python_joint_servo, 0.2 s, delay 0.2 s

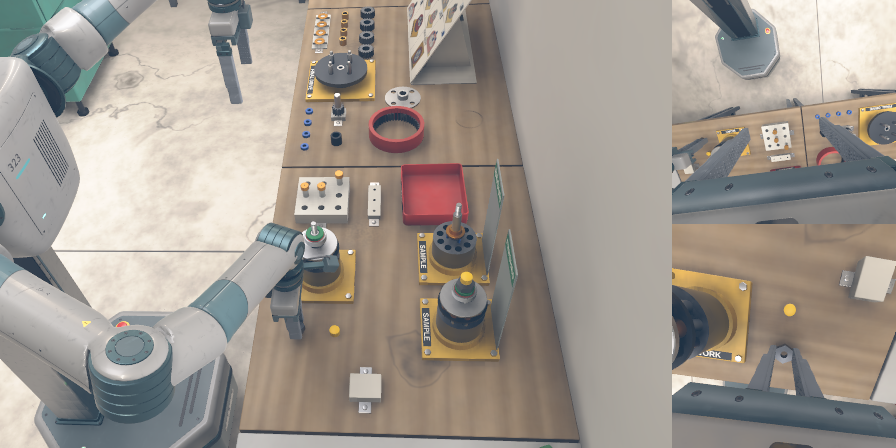R joints 91 33 -107 101 -93 74 -112, 599 -156 30, 0 0 -100, 0 -100 0, 29. L joints 111 52 -81 119 -66 105 -109, 476 263 338, 0 0 -100, 0 100 0, 128. Torso joints 728. Base. Camera 783 -798 1094, -8 65 -76, 100 5 -6
right.servo_j([1.580, 0.573, -1.864, 1.765, -1.620, 1.284, -1.946])
right.gripper.move(0.029)
left.servo_j([1.930, 0.909, -1.418, 2.081, -1.156, 1.832, -1.895])
left.gripper.move(0.128)
torso.move(0.728)
base.move(0.000, 0.000, 0.000)

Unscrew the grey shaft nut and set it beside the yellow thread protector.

right.servo_j([1.554, 0.569, -1.874, 1.760, -1.652, 1.263, -1.936])
right.gripper.move(0.000)
